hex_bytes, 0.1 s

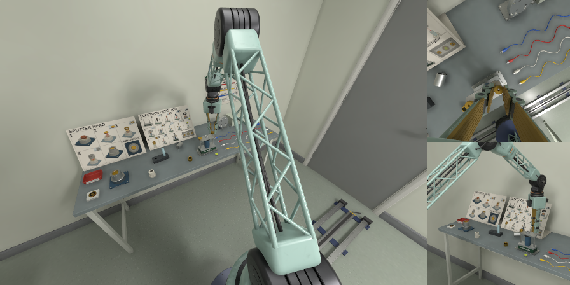R -7 596 940, 1 100 -1, 99 -1 -17, 25. Base. Camera 776, 0 61 80, 100 0 0

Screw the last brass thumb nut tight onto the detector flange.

7FF8018278018067E2FFF800800800
